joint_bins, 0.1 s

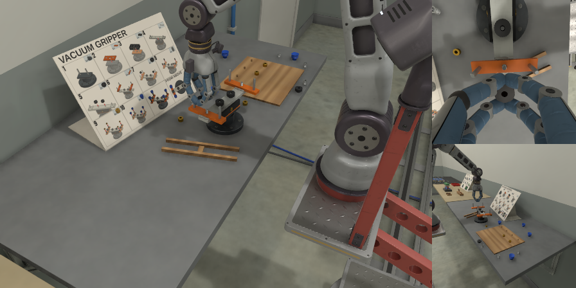R joints -6 10 117 0 53 -165, 726 42 163, 0 0 -100, -99 16 0, 0, tips 19 -4 146, 18 7 146, -18 6 146, -18 -5 146. Torso joints 379. Base. Camera 270 809 750, 36 -67 -65, -88 -47 0

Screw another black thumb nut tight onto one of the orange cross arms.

128 128 128 128 128 128 0 128 128 128 128 128 128 128 128 128 128 128 128 128 128 128 128
